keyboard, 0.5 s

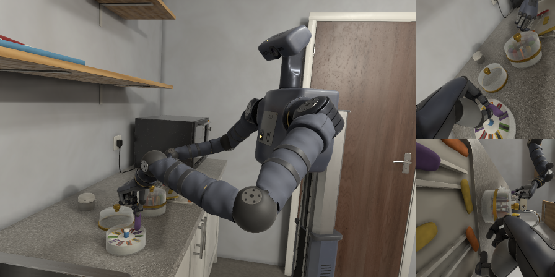R -255 430 1218, -63 74 -23, 30 -5 -95, 16, tips 17 26 106, 17 69 108, 6 44 74, -10 40 66, -21 39 60. L -212 358 824, -3 99 10, 75 9 -66, 0, tips 15 -39 124, 16 -54 126, 6 -45 66, -10 -42 58, -22 -41 53. Base. Camera 463, 1 13 99, 100 -5 0

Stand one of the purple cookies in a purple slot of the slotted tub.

R> f17 x4 thumb 0 4 0 index 0 -4 0 L> f28 s1 thumb -1 3 1 index 0 -1 2
